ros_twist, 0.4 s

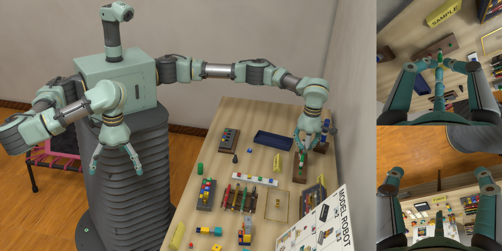R 424 -156 215, 0 0 -100, 0 100 0, 142, tips 0 -82 147, 71 41 147, -71 41 147. L 564 518 120, 0 0 -100, 71 -71 0, 10, tips 0 17 144, 10 -6 143, -10 -6 143. Base. Camera 1360 -450 944, -73 43 -53, 50 87 1

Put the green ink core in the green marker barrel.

right_twist: {linear: {x: 0.000, y: 0.000, z: 0.000}, angular: {x: 0.00, y: 0.00, z: 0.00}}
right_gripper: {position: 0.142}
right_thumb: {thumb_x: 0.000, thumb_y: 0.000, thumb_z: 0.000}
right_index: {index_x: 0.000, index_y: 0.000, index_z: 0.000}
right_middle: {middle_x: 0.000, middle_y: 0.000, middle_z: 0.000}
left_twist: {linear: {x: -0.003, y: -0.002, z: 0.005}, angular: {x: 0.00, y: 0.00, z: 0.00}}
left_gripper: {position: 0.023}
left_thumb: {thumb_x: 0.000, thumb_y: 0.014, thumb_z: 0.008}
left_index: {index_x: 0.024, index_y: -0.015, index_z: 0.013}
left_middle: {middle_x: -0.026, middle_y: -0.015, middle_z: 0.013}
cmd_vel: {linear: {x: 0.000, y: 0.000}, angular: {z: 0.000}}
